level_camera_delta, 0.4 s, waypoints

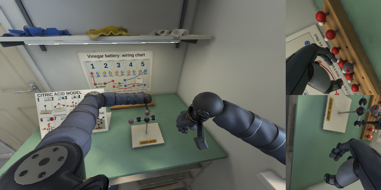R 225 381 273, 63 77 11, -70 49 51, 40, tips 15 19 124, 24 74 126, 7 74 125, -10 40 66, -21 39 60. L -65 495 675, -78 43 45, -58 -25 -78, 43, tips 15 -18 124, 24 -76 125, 7 -76 125, -10 -40 66, -21 -39 60. Base. Head 36 34. Camera 591, 0 56 83, 100 0 0

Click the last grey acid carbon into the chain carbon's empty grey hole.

R500500500500500500501t500500500i500501500r500500499l500500500 L477539514501500500501t500500500i500500500m500500500r500500500l500500500 B500500500 E500500
